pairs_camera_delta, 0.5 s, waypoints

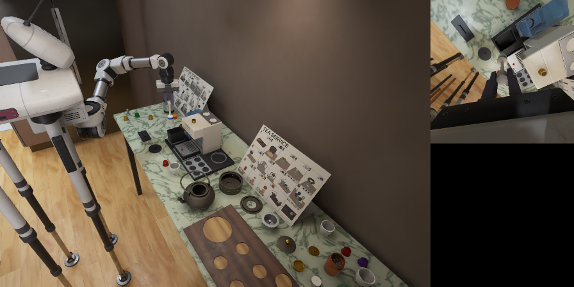R -250 -225 1316, -4 79 61, 97 -11 20, 21. Base. Camera 964, 4 -78 -62

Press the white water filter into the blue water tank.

position x=+122 y=-84 z=+73 rotation rx=+1.3 ry=-15.9 rz=-12.1 grip=-11 | base forward=+0 left=+0 turn_left=+0.0
